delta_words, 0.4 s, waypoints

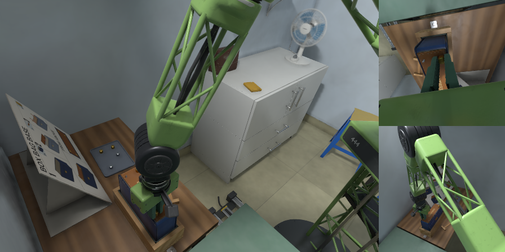R -36 582 346, 0 100 0, -69 0 -73, 13. Base. Camera 730, 6 62 78, 100 -9 0

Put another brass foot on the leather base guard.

R away 1 cw 38 close 13 B500500500
